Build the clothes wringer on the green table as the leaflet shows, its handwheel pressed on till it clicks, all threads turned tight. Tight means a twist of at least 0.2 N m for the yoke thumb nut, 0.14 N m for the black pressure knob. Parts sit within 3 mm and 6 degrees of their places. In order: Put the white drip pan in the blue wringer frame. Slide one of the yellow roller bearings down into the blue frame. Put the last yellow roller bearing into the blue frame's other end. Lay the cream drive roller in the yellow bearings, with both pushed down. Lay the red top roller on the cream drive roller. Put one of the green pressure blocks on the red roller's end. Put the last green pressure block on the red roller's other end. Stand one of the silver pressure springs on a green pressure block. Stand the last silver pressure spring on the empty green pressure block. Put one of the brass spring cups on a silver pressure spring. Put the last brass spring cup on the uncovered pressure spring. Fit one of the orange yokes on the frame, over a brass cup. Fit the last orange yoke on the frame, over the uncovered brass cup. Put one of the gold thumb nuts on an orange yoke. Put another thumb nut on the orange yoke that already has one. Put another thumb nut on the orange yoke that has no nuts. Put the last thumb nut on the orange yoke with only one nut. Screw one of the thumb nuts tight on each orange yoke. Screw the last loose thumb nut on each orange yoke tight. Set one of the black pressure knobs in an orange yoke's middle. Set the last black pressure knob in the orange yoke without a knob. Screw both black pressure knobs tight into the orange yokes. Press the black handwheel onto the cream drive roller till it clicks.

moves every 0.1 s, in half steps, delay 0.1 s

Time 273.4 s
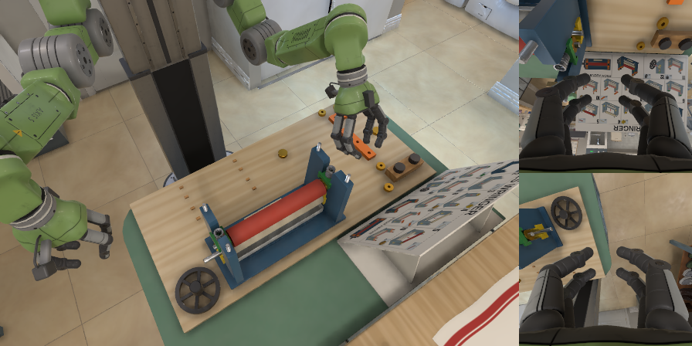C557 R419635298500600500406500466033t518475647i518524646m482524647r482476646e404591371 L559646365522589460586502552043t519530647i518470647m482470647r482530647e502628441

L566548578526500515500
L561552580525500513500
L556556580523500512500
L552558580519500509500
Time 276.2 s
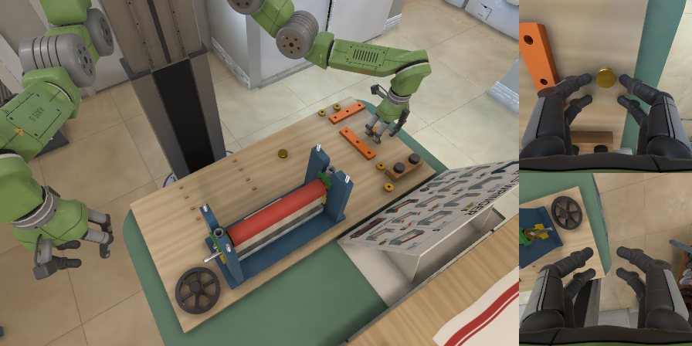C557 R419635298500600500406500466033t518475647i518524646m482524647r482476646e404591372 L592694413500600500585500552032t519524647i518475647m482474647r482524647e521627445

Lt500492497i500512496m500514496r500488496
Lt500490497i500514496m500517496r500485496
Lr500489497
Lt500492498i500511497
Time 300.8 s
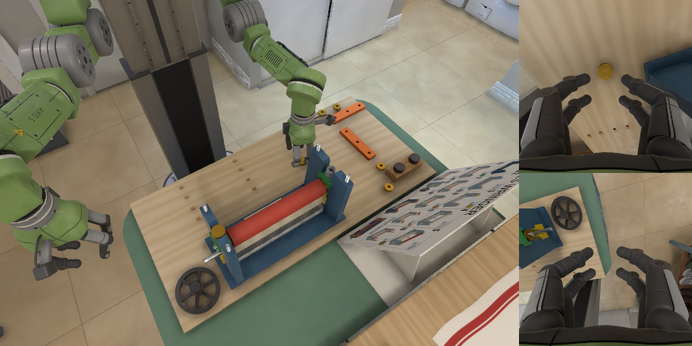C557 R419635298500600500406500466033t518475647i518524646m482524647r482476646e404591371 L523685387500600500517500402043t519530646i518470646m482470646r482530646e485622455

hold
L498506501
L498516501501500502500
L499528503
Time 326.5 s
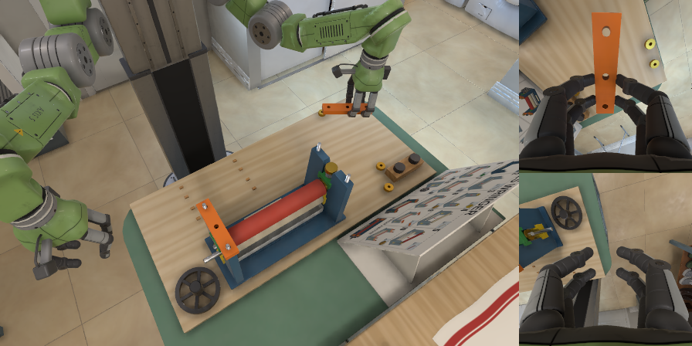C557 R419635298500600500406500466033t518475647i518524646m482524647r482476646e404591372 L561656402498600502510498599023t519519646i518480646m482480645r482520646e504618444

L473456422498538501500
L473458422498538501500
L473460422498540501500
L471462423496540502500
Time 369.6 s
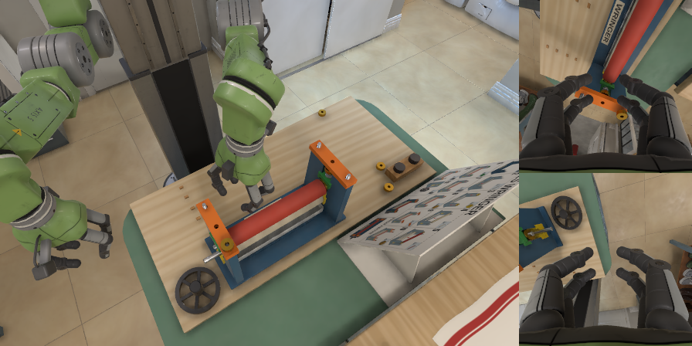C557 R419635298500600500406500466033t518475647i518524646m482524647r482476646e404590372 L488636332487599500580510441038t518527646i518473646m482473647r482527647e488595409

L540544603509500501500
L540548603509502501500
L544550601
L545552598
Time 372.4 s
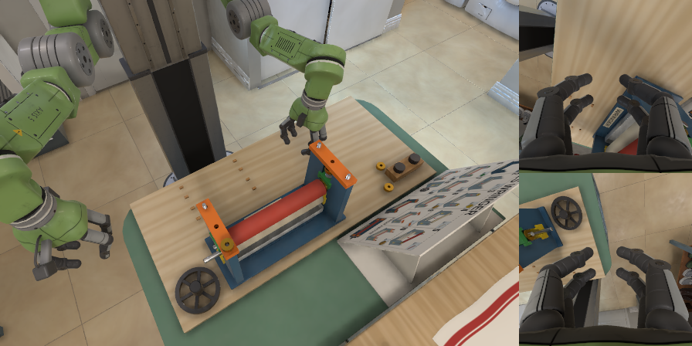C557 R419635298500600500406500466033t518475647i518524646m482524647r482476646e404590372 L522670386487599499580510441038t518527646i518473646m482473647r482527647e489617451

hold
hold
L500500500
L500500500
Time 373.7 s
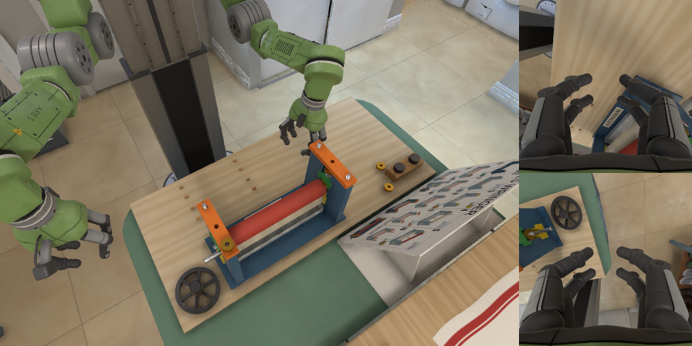C557 R419635298500600500406500466033t518475647i518524646m482524647r482476646e404590372 L522670386487599499580510441038t518527646i518473646m482473647r482527647e489622450

L502488504
L507482517502498504500
L522482541501492508500
L536496563500488511500
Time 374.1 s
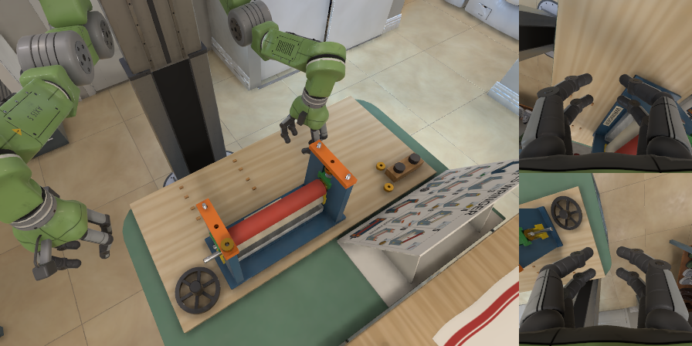C557 R419635298500600500406500466033t518475647i518524646m482524647r482476646e404590372 L524668388485599499581512442038t518527646i518473646m482473647r482527647e490620451

L545516579498486510500
L546534587492484508500
L545542589488484503500
L543544590484484498500
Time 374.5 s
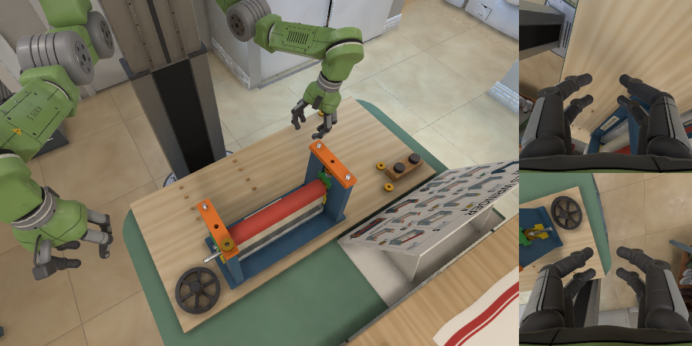C557 R419635298500600500406500466033t518475647i518524646m482524647r482476646e404590372 L533672404479597493586515451038t518527646i518473646m482473647r482527647e487623458

L541542591482484495500
Re501498497 L540536592479484492500e462532523
L498498501500500500500
hold
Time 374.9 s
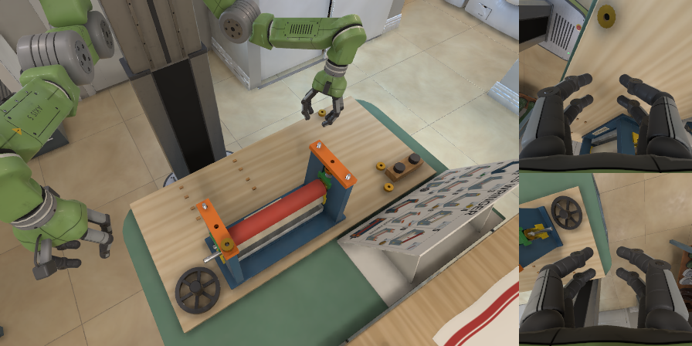C557 R419635298500600500406500466033t518475647i518524646m482524647r482476646e404590372 L541680421483596478591507459038t518527646i518473646m482473647r482527647e482627463

L491490473
hold
hold
hold
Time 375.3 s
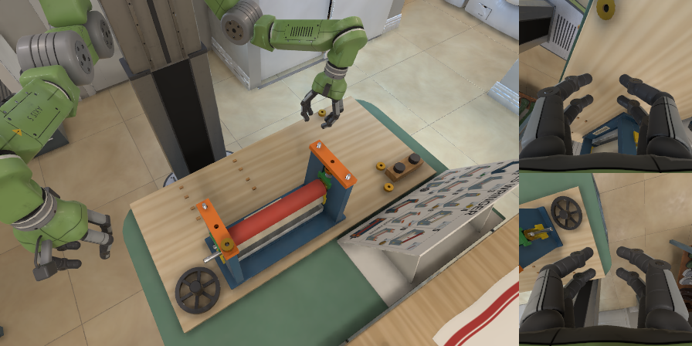C557 R419635298500600500406500466033t518475647i518524646m482524647r482476646e404590372 L539678415481597484589510456038t518527646i518473646m482473647r482527647e483627462

L504498498
L511498491
L523498482
L529500477
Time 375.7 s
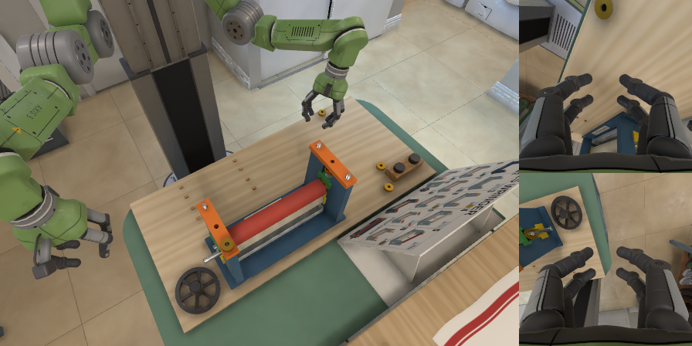C557 R418635298500600500406500466033t518475647i518524646m482524647r482476646e404590372 L540678414481597484589510456038t518527646i518473646m482473647r482527647e486627460

L526500480
L517498488
L507498497
hold
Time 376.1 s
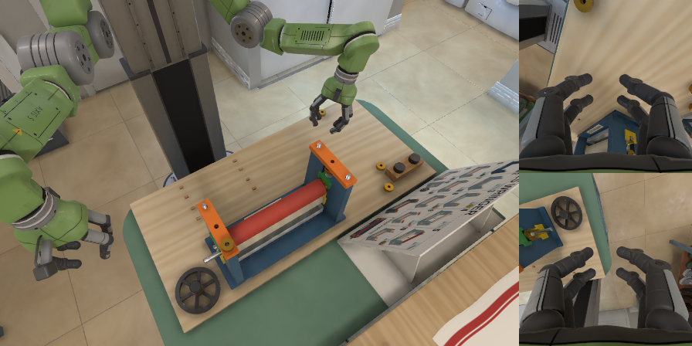C557 R419635298500600500406500466033t518475647i518524646m482524647r482476646e404590372 L545678410480597484589511456038t518527646i518473646m482473647r482527647e491627457

hold
hold
hold
hold
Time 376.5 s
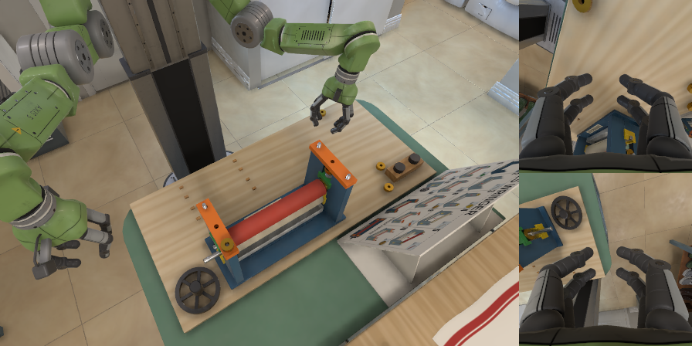C557 R419635298500600500406500466033t518475647i518524646m482524647r482476646e404590372 L545678410481597484589510456038t518527646i518473646m482473647r482527647e491627457

hold
Re500500496 L498502527495500498500e485516511
L498508555489498494500
L498516586484498494500
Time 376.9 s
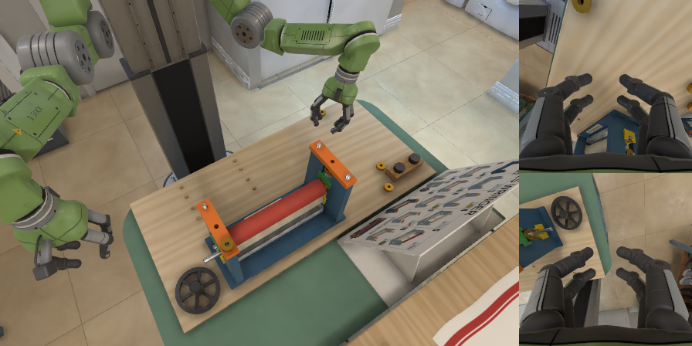C557 R419635298500600500406500466033t518475647i518524646m482524647r482476646e404590372 L546678413482597481589508456038t518527646i518473646m482473647r482527647e487629460

L498520601484498494500
L498518592488498497500
L499514568491500499500
L500508535
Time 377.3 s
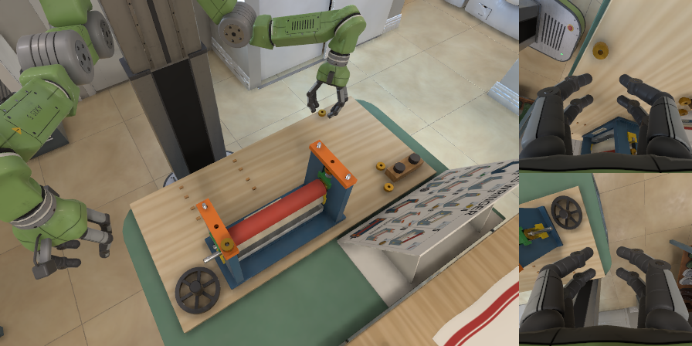C557 R418635298500600500406500466033t518475647i518524646m482524647r482476646e404590372 L545682432486594470590500457038t518527646i518473646m482473647r482527647e479630463

L500504511500500500500
hold
hold
hold
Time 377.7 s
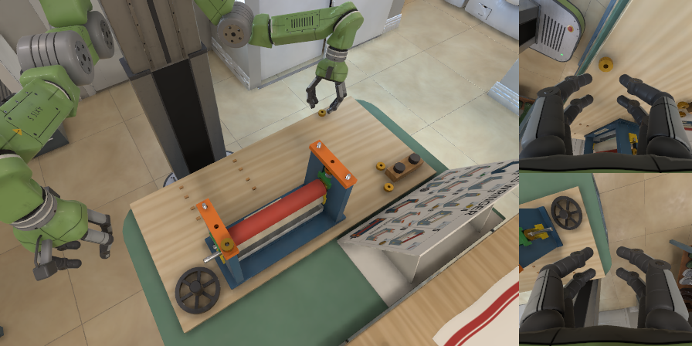C557 R419635298500600500406500466033t518475647i518524646m482524647r482476646e404590372 L546683434485594469590500457038t518527646i518473646m482473647r482527647e478630463

hold
L499498503
L499498503
hold
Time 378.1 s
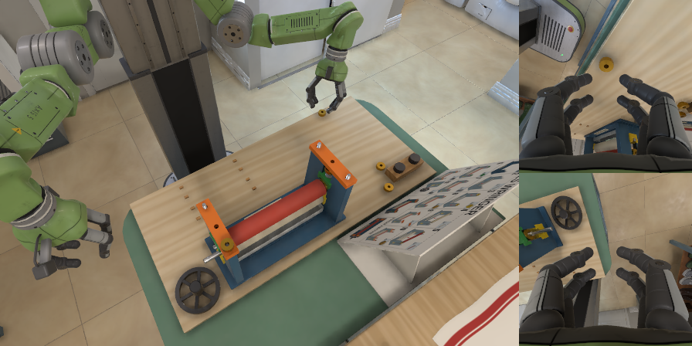C557 R419635298500600500406500466033t518475647i518524646m482524647r482476646e404590372 L545682434485594470590500457038t518527646i518473646m482473647r482527647e478630463

hold
hold
L499510503
L498524501
L499536498
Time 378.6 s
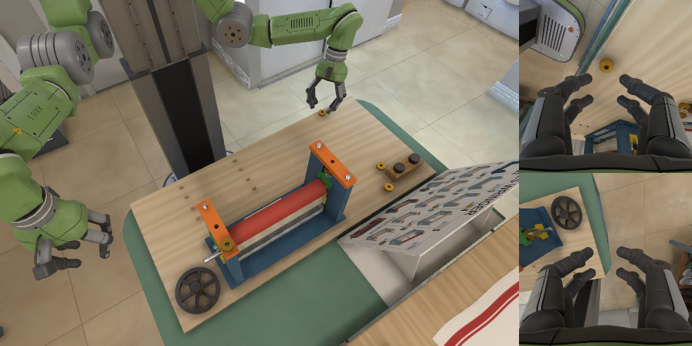C557 R419635298500600500406500466033t518475647i518524646m482524647r482476646e404590372 L545685434485594470590500457038t518527646i518473646m482473647r482527647e478631463

L502542499
L500534500
L498520501t500498500i500502500m500503500r500497500
L499508503t500492500i500508500m500508500r500491500
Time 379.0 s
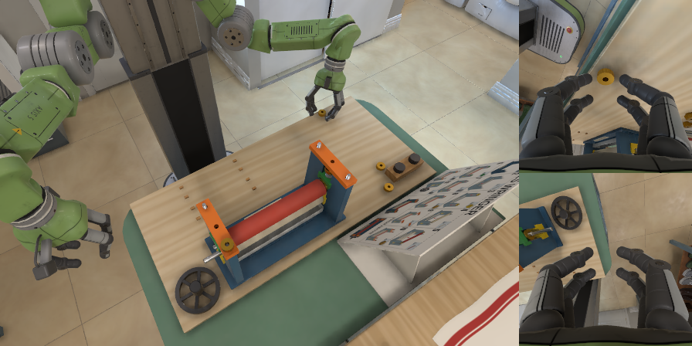C557 R419635298500600500406500466033t518475647i518524646m482524647r482476646e404590372 L545692434485594470590500457038t518527646i518473646m482473647r482527647e478633463

L499502503t500496500i500502500m500502500r500498500
Lt500496499i500507499m500507498r500493498
Lt500499500i500501500m500502500r500497500
Lt500496500i500504500m500504500r500495500
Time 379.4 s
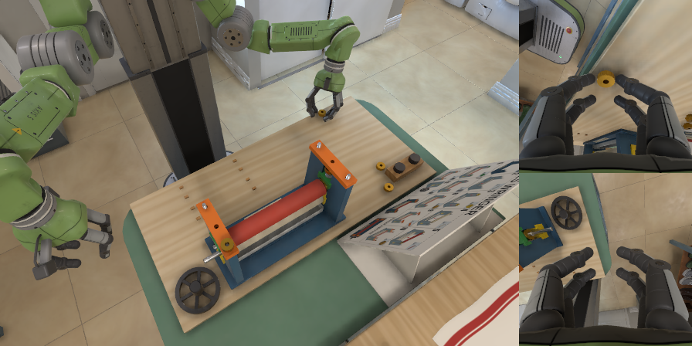C557 R419635298500600500406500466033t518475647i518524646m482524647r482476646e404590372 L545692434485594470590500457026t518521646i518479646m482480646r482520646e478633463

Li500503501m500503501
Lt500496500i500504500m500504500r500497500
Lt500500501i500501500m500501500r500499500
Lt500497499i500505498m500504498r500495498
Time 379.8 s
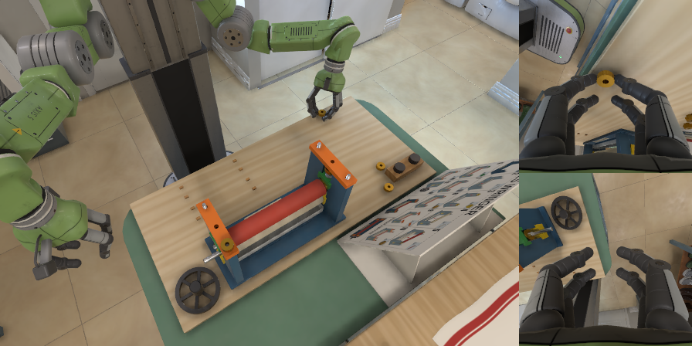C557 R419635298500600500406500466033t518475647i518524646m482524647r482476646e404590372 L546692434485594470590500457022t518519647i518481647m482483646r482517646e478633463

Lt500493497i500510496m500509496r500490496
L499498503i500511496m500510496r500489496
L498488501502500499500t500492497i500511496
L495476493m500504499
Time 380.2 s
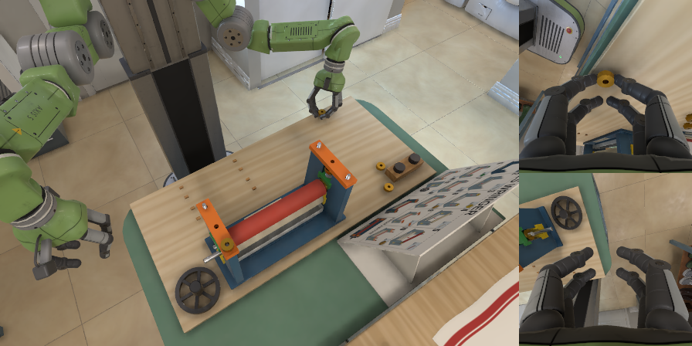C557 R419635298500600500406500466033t518475647i518524646m482524647r482476646e404590372 L545691434486594470590500457020t518518646i518482646m482491643r482507643e478633463

L479468467510502502500i500511497
L461462440519502505500
L446460421523504503500
L440462412521504504500
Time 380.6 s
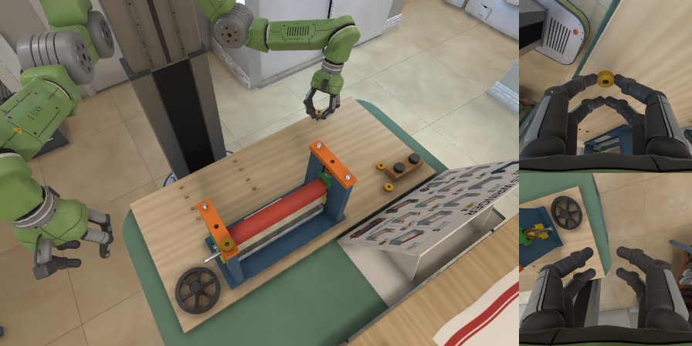C557 R419635298500600500406500466033t518475647i518524646m482524647r482476646e404590372 L538684423484597482589507456019t518517646i518482646m482492643r482507643e478631464

L439464409519504505500
L440464406518502505500
L441462408514502507500
L441462408511502506500
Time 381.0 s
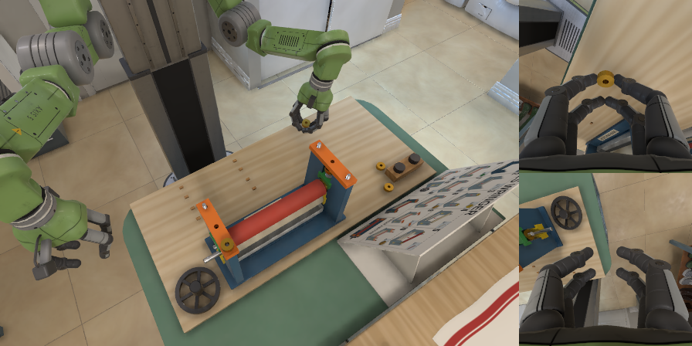C557 R419635298500600500406500466033t518475647i518524646m482524647r482476646e404590372 L525677404481598496588515455019t518517646i518482646m482492643r482507643e484628460

L441460408509502505500
L442460410508502503500
L442458410505502502500
L440456411
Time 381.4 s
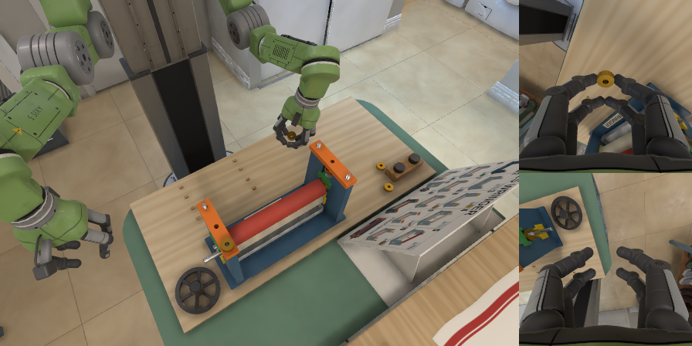C557 R419635298500600500406500466033t518475647i518524646m482524647r482476646e404590372 L513668384479598503587520455019t518517646i518482646m482492643r482507643e489624448

L440454412499502503500
L441454414
L444452415494500502500
L444452415491500499500
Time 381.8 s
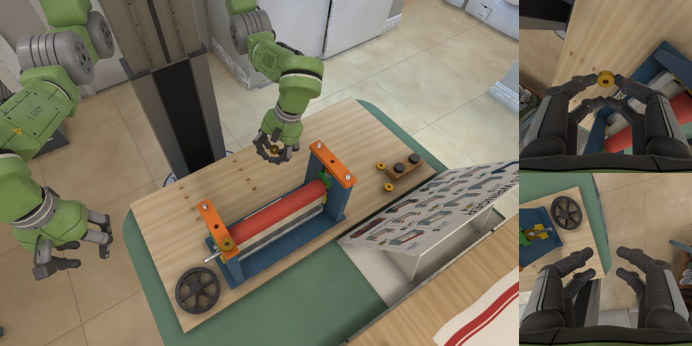C557 R419635298500600500406500466033t518475647i518524646m482524647r482476646e404590372 L500659366478598503587520454019t518517646i518482646m482492643r482507643e490619435

L442450416488500498500
L440448417487500499500
L441446419482500499500
L442446421480500498500
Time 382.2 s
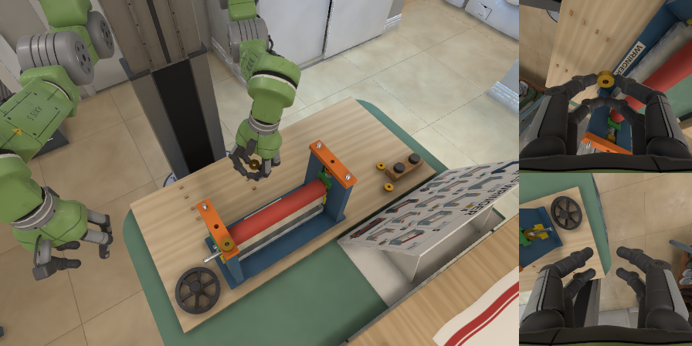C557 R419635298500600500406500466033t518475647i518524646m482524647r482476646e404590372 L487649347480598494587515453019t518517646i518482646m482492643r482507643e488617421

L440446421477498497500
L439448424477498497500
L435450426475498498500
L434456433475500498500
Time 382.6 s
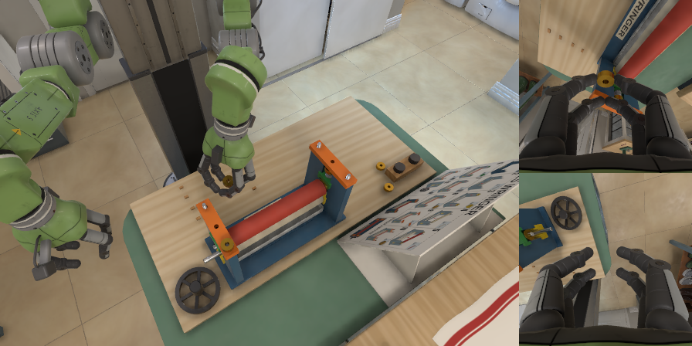C557 R418635298500600500406500466033t518475647i518524646m482524647r482476646e404590372 L473638330483596479588505452019t518517646i518482646m482492643r482507643e482616411

L444470450480500498500
L458484468487500499500
L478494485
hold
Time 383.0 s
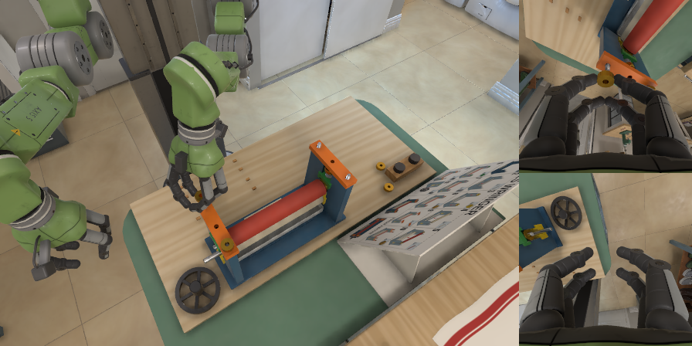C557 R418635298500600500406500466033t518475647i518524646m482524647r482476646e404590372 L464634321484594471587500451019t518517646i518482646m482492643r482507643e478615407

hold
Le502468521
Le500468520
Le500468520
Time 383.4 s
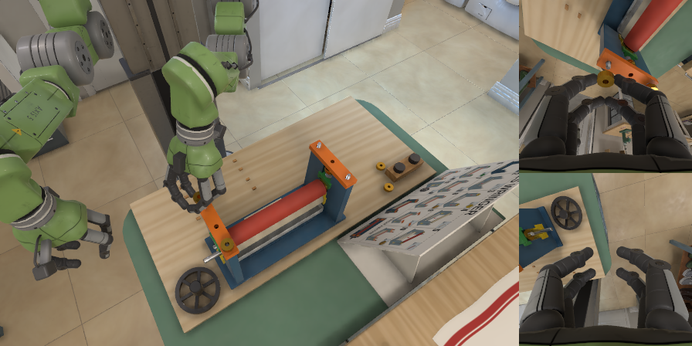C557 R419635298500600500406500466033t518475647i518524646m482524647r482476646e404590372 L464634321483594470587500451019t518517646i518482646m482492643r482507643e478615407

L502498504
L504498505
hold
Le500468520
hold
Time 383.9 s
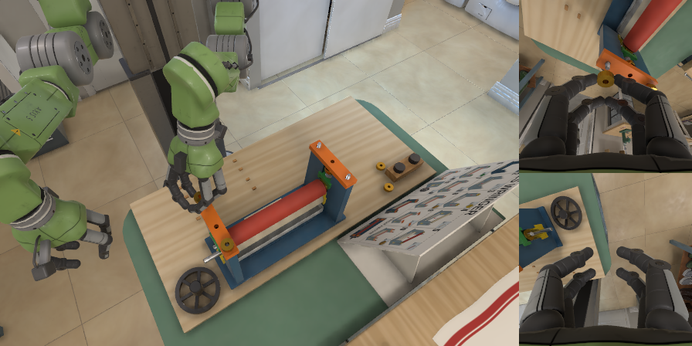C557 R418635298500600500406500466033t518475647i518524646m482524647r482476646e404590372 L464634321483594470587500452019t518517646i518482646m482492643r482507643e478615407

hold
L501502502
L501506502
L503512503498498501500
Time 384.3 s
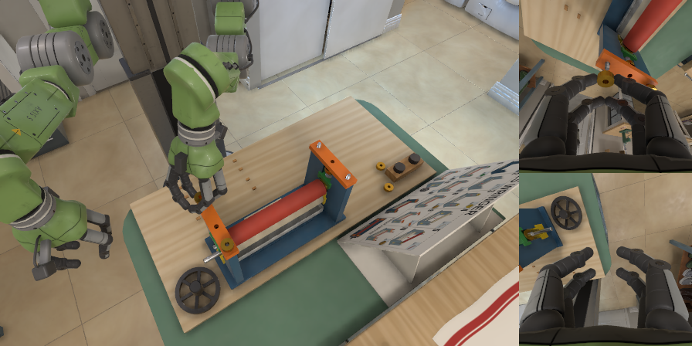C557 R418635298500600500406500466033t518475647i518524646m482524647r482476646e404590372 L464635321483594470587500451019t518517646i518482646m482492643r482507643e478615407

L505516502
L503518503
L502516504
L500516504
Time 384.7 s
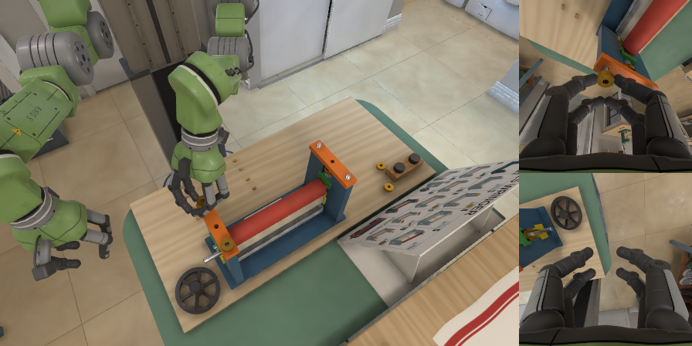C557 R419635298500600500406500466033t518475647i518524646m482524647r482476646e404590372 L465639321483594469588500452019t518517646i518482646m482492643r482507643e478618408

L499512503
hold
L502500504
hold
hold
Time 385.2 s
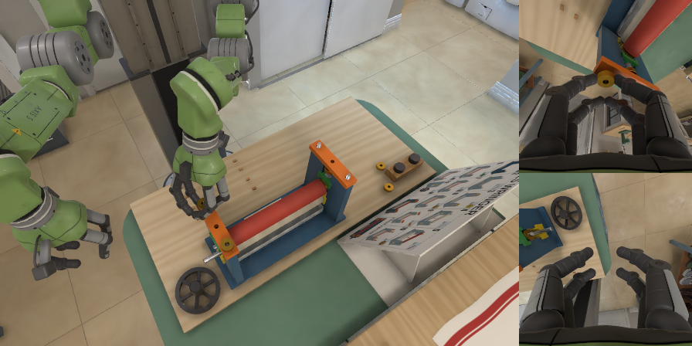C557 R418635298500600500406500466033t518475647i518524646m482524647r482476646e404590372 L465641321483594469588500452019t518518646i518482646m482492643r482507643e478619409

Lt500494498i500509497m500501500
Lt500498499i500503499r500499500
Lt500501500i500499500m500499500r500501500
Lt500501500i500499500m500498500r500502500
Lt500502500i500498500m500497500r500503500
Lt500503500i500498500m500497500r500503500
Lt500506500i500494500m500491501r500509501
Lt500506500i500493500m500488502r500514502
Li500495500m500487503r500514503
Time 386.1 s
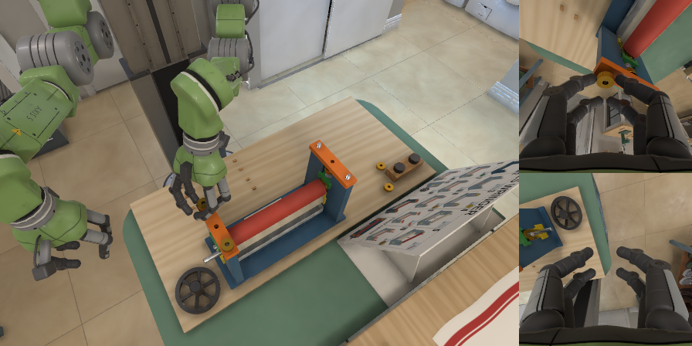C557 R418635298500600500406500466033t518475647i518524646m482524647r482476646e404590372 L465641321483594469588500452030t518523646i518477646m482486643r482513643e478619409

Lr500510502
L499496503m500494502r500506502
hold
Lr500502501
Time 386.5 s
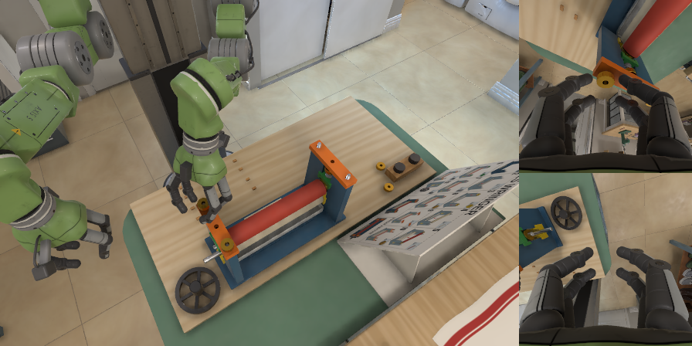C557 R418635298500600500406500466033t518475647i518524646m482524647r482476646e404590372 L465641321483594469588500452036t518526646i518474646m482475646r482525646e478619409

Lm500499500
L502498504
hold
L502492506t500501500i500499500m500498500r500502500
L502484506
L516472517497506497500m500499500
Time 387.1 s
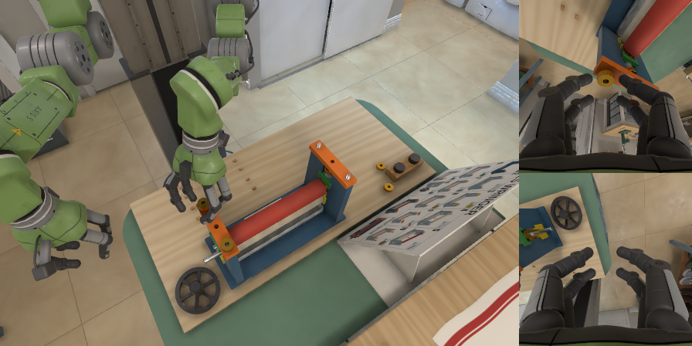C557 R418635298500600500406500466033t518475647i518524646m482524647r482476646e404590372 L465639321483594469588500452038t518527646i518473646m482473647r482527647e478618408

L538462534494514492500
L561462550493520488500
L577468563493524483500
L588478567495526483500
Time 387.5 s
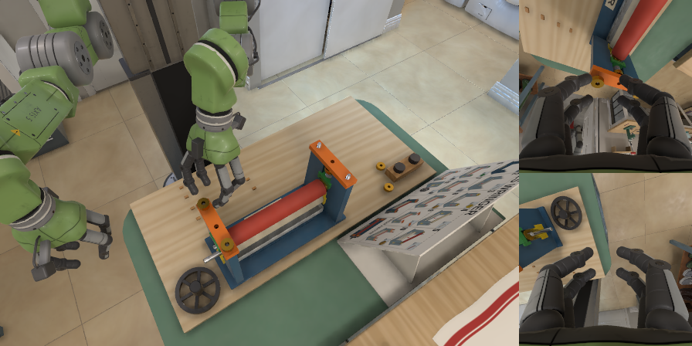C557 R418635298500600500406500466033t518475647i518524646m482524647r482476646e404590372 L476632330487593466580490441038t518527646i518473647m482473647r482528647e483618415

L590486568495528483500
L592494567497528484500
L593500564499528483500
L595504564502528484500
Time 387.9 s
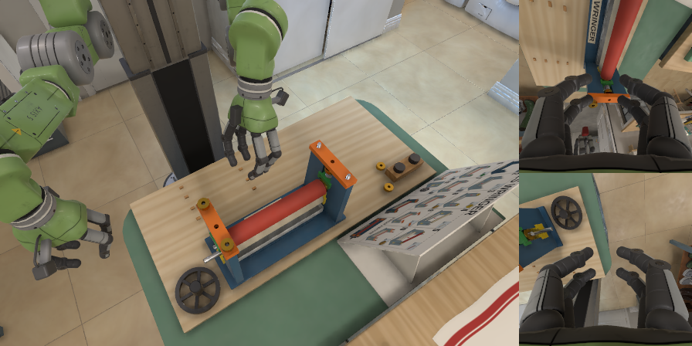C557 R419635298500600500406500466033t518475647i518524646m482524647r482476646e404590372 L496630343491593465565479427038t518527646i518473647m482473647r482528647e489619426

L595508564504528483500
L594512562504526485500
L593518560504526485500
L593522558505526487500
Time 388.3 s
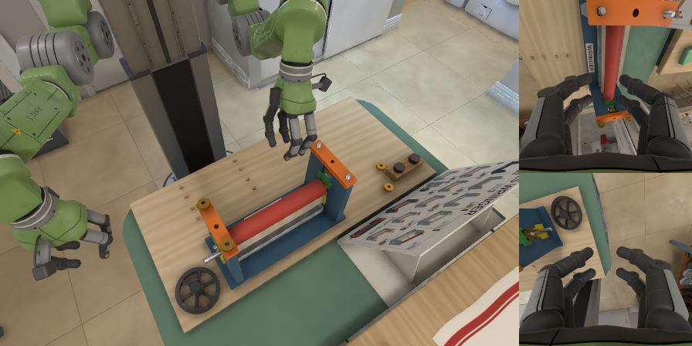C557 R419635298500600500406500466033t518475647i518524646m482524647r482476646e404590372 L516633356494595469547475415038t518527646i518473647m482473647r482528647e494617434

L592526556508526488500
L594528555510526487500
L593532554510526487500
L591538550509526490500
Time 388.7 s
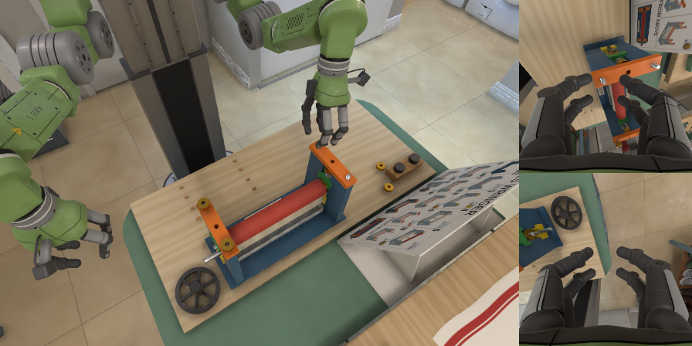C557 R419635298500600500406500466033t518475647i518524646m482524647r482476646e404590372 L536639367497597475528477407038t518527646i518473647m482473647r482528647e498615439

L590542546511526491500
Re501502497 L589546544511526491500e530486500
L585552542512526493500
L584558538512524493500
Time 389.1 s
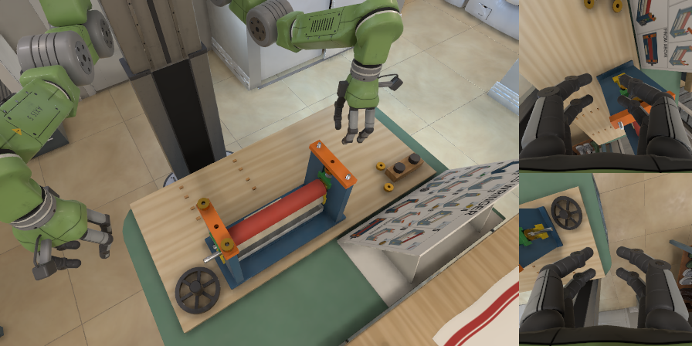C557 R419635298500600500406500466033t518475647i518524646m482524647r482476646e404590372 L555649377497599484508484402038t518527646i518473647m482473647r482528647e505613439

L580564535513524494500
L577570528513524494500
L570580522513524494500
L563586514511522495500
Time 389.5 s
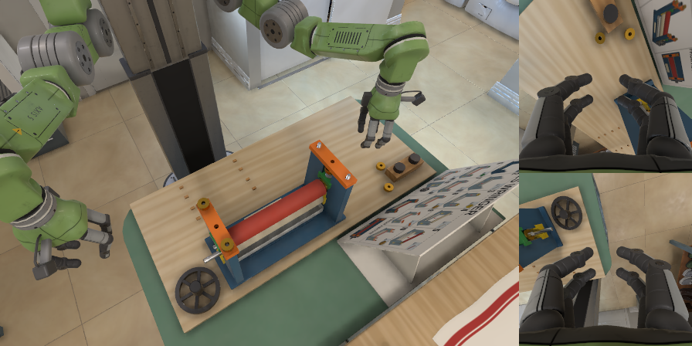C557 R419635298500600500406500466033t518475647i518524646m482524647r482476646e404590372 L571665383498600494490494401038t518527646i518473647m482473647r482528647e514614436

L551590508509520496500
L538580501507516495500
L520562496505510496500
L508536494500506496500
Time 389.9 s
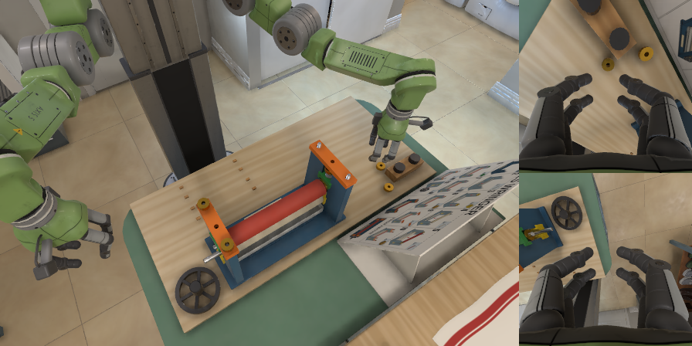C557 R419635298500600500406500466033t518475647i518524646m482524647r482476646e404590372 L580682384499600500478500402038t518527646i518473647m482473647r482528647e520616432

L500514496
L497502499499500498500
L496498502
hold
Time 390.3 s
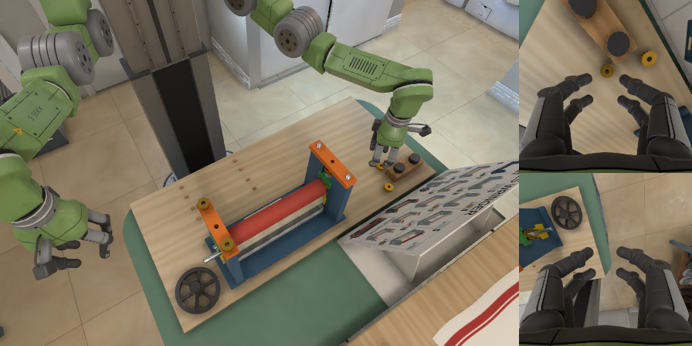C557 R419635298500600500406500466033t518475647i518524646m482524647r482476646e404590372 L580684383500600500477500403038t518527646i518473647m482473647r482528647e520617432

L498504501
L497518499
L497530497
L497538497
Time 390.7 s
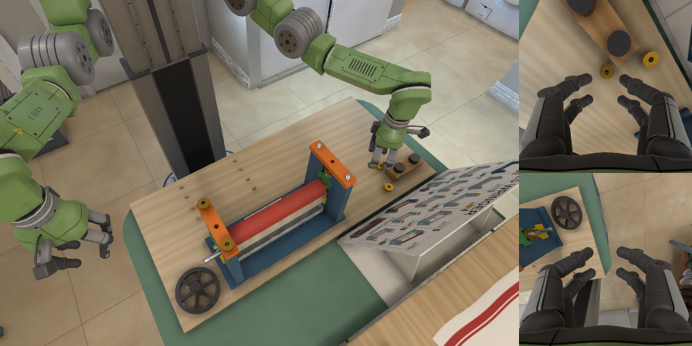C557 R419635298500600500406500466033t518475647i518524646m482524647r482476646e404590372 L580687383500600500477500403038t518527646i518473647m482473647r482528647e520618431

L497538499
L498528501
L501512502t500495500i500505500m500505500r500494500
L499504503t500490500i500511500m500511500r500489500
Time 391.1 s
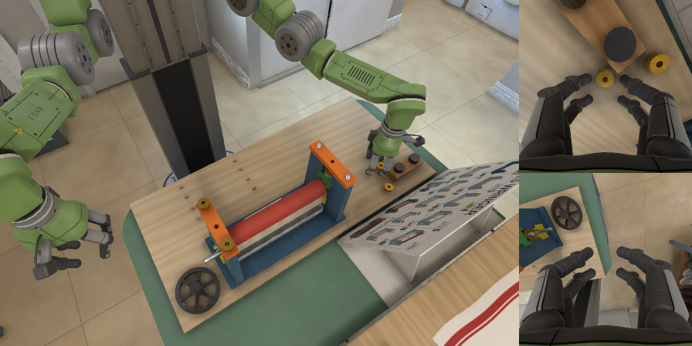C557 R419635298500600500406500466033t518475647i518524646m482524647r482476646e404590372 L580693382500600500477500403037t518526646i518473647m482473647r482527647e521619431

Lt500499500i500504499m500504499r500496499
Lt500495499i500509498m500509498r500491498
Lt500498500i500503500m500503500r500497500
Li500503501m500503501r500497501
